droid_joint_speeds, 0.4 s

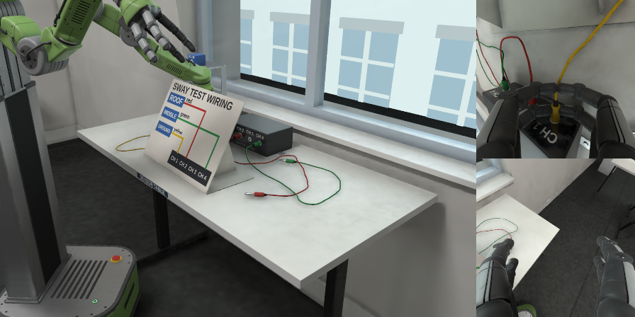R joints 23 -16 61 96 141 117 -143, 539 -391 462, 65 -28 -71, -22 -96 18, 126, tips 18 -74 147, 18 74 147, -18 74 147, -18 -74 147. L joints 19 20 24 17 58 -61 -74, 600 233 39, 39 -42 -82, -56 60 -57, 0, tips 18 8 131, 18 -5 131, -18 -11 129, -18 12 129. Torso joints 829. Base. Camera 720 -1330 609, -4 92 -39, 100 4 0

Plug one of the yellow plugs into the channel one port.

[0.01, -0.01, 0.00, 0.01, 0.01, 0.00, -0.01, 0.00, 0.000, 0.000, 0.000, 0.000, 0.000, 0.000, 0.000, 0.000, 0.000, 0.000, 0.000, 0.000, -0.01, -0.10, 0.10, 0.04, -0.02, -0.02, 0.04, 1.00, 0.000, 0.000, 0.000, 0.000, 0.000, 0.000, 0.000, 0.000, 0.000, 0.000, 0.000, 0.000, 0.000, 0.001, 0.001, 0.002]
